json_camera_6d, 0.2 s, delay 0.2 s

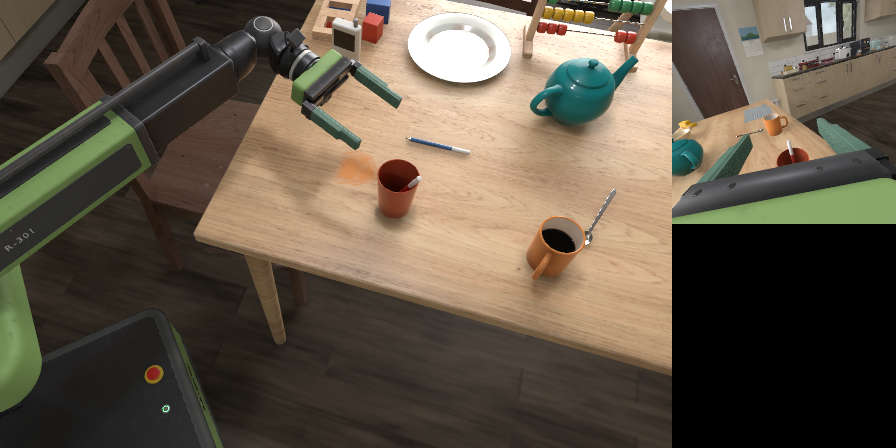R 67 -181 945, 78 61 -16, -61 67 -41, 110. Camera 924, -1 -52 -85
{"arm": {"position": [0.067, -0.181, 0.945], "rotation": [0.145, -0.419, -0.896, -0.615, 0.672, -0.413], "gripper": 0.110}}

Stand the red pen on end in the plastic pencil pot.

{"done": true}
